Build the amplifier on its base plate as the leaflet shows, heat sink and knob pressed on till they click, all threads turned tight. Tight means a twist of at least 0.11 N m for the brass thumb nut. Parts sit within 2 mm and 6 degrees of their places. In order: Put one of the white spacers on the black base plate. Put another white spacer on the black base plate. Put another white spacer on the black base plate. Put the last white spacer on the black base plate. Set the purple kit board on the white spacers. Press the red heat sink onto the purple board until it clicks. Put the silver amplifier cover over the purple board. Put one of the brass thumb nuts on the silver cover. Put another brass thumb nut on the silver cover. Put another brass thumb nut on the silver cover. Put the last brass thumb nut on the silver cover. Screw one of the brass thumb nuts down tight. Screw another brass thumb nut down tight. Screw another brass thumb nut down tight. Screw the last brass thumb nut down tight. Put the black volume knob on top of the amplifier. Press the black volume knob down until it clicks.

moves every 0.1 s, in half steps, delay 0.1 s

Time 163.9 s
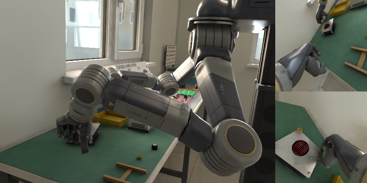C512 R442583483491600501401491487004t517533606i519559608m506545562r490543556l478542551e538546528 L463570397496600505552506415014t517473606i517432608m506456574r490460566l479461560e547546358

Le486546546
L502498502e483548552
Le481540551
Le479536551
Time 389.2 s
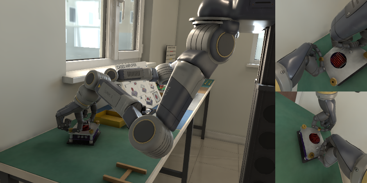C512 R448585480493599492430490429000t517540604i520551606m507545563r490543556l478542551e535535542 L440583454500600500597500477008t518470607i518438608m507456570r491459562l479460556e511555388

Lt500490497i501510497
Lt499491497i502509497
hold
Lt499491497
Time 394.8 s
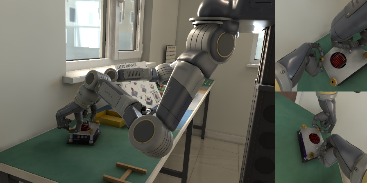C512 R448585480493599492430490429000t517540604i520551606m507545563r490543556l478542551e535535542 L440583454500600500597500477007t512469607i524439609m507456570r491459562l479460556e510555388

Lt506498499i496503499
Lt502494498i500508498
Lt501491497i502510497
Lt499491497i502509497
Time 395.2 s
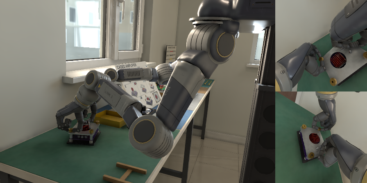C512 R448585480493599492430490429000t517540604i520551606m507545563r490543556l478542551e535535542 L440583454500600500597500477005t519469606i518441608m507456570r491459562l479460556e511555388

Li501508497
Lt498491497
Li501508496
Lt498491496i502508496
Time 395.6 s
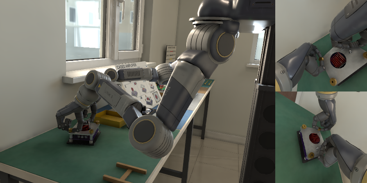C512 R448585480493599492430490429000t517540604i520551606m507545563r490543556l478542551e535535542 L440583455500600500597500477004t516468607i519443609m507456570r491459562l479460556e511555388

Lt498490496i503509496
Lt499489496i503509496
Lt500489496
Lt501489496i499508496
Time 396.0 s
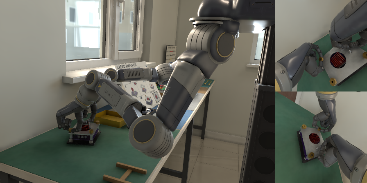C512 R448585480493599492430490429000t517540604i520551606m507545563r490543556l478542551e535535542 L440583455500600500597500477001t511466607i524445608m507456570r491459562l479460556e510555388

Lt498498500i502501500
Lt497501500i503498500
L498502500t497502499i503496500
Lt500502499i501496500
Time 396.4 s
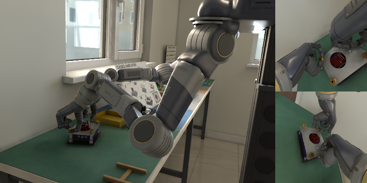C512 R448585480493599492430490429000t517540604i520551606m507545563r490543556l478542551e535535542 L440583455500600500597500477001t508466607i527444608m507456570r491459562l479460556e510555388

Lt505502500i496495500
Lt510503500i492496500
Lt510502500i491497500
Lt507500499i494501499
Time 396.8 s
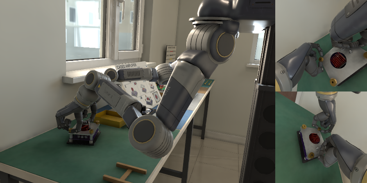C512 R448585480493599492430490429000t517540604i520551606m507545563r490543556l478542551e535535542 L440583454500600500597500477007t512469607i524439609m507456570r491459562l479460556e510555388

Lt503495499i498506499
Lt501492498i501510498
Lt501490497i502510497
Lt499491497
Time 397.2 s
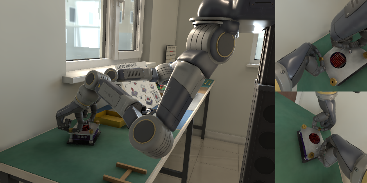C512 R448585480493599492430490429000t517540604i520551606m507545563r490543556l478542551e535535542 L440583455500600500597500477004t518468607i518443608m507456570r491459562l479460556e511555388

Lt498491497
hold
Lt498491496i502508496
Lt498490496
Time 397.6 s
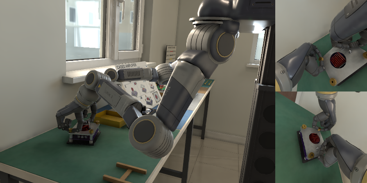C512 R448585480493599492430490429000t517540604i520551606m507545563r490543556l478542551e535535542 L440583455500600500597500477003t516467607i519443608m507456570r491459562l479460556e511555388

Li502509496
Lt499489496
hold
Li499508496
